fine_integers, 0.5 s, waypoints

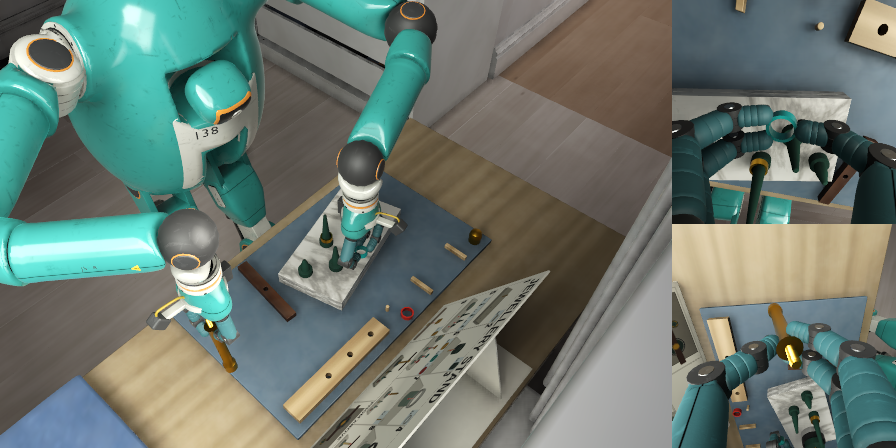R 464 -292 194, -7 0 -100, -100 0 7, 1, tips 0 -11 144, 12 10 147, -12 4 145. L 485 16 94, 1 0 -100, 22 -97 0, 16, tips 0 17 129, 12 -16 131, -12 -16 130. Base. Camera 915 -479 980, -45 45 -77, 73 69 -2
46378,-29219,19415,21782,-21880,-746,63,0,-1051,14412,1151,1023,14709,-1152,421,14479,48512,1559,9448,31191,3522,215,1591,0,1671,12863,1151,-1647,13061,-1151,-1613,13028,0,0,0

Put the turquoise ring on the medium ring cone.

46369,-29213,19473,21782,-21879,-742,0,0,1684,12767,1152,-1672,13217,-1152,-1435,13411,44221,-822,10979,31249,3029,183,117,0,834,12434,1152,-636,12581,-1151,-686,12553,-4,5,0
